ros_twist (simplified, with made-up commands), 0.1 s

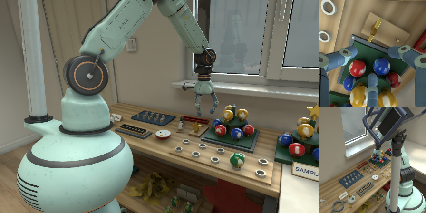R 432 -220 131, 0 -1 -100, 99 -11 0, 58, tips 0 -37 147, 31 19 147, -32 18 147. Base. Camera -394 -516 450, 79 52 -32, 54 -84 -4

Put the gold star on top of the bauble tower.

twist: {linear: {x: -0.007, y: 0.073, z: -0.082}, angular: {x: -0.02, y: -0.03, z: 0.25}}
gripper: {position: 0.058}
thumb: {thumb_x: 0.000, thumb_y: 0.000, thumb_z: 0.000}
index: {index_x: 0.000, index_y: 0.000, index_z: 0.000}
middle: {middle_x: 0.000, middle_y: 0.000, middle_z: 0.000}
cmd_vel: {linear: {x: 0.000, y: 0.000}, angular: {z: 0.00}}
